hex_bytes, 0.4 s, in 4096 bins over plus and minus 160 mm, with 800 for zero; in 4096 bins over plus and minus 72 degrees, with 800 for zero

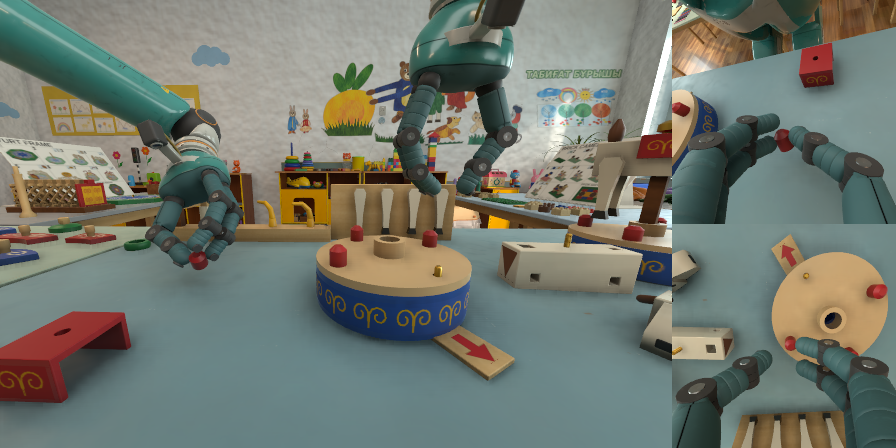R 115 6 251, 0 100 0, -100 0 3, 20, tips 0 -19 145, 12 18 147, -12 18 147. L -153 78 246, 32 61 -72, -91 40 -7, 9, tips 0 13 145, 12 -12 146, -12 -14 146. Base. Head 6 12. Camera 129, 0 21 98, 100 0 0

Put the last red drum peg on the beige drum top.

800800800800800800D6C8008008008008008008008008008248467FDB6177E5FBF2D800800800800800800800800800800800800800800
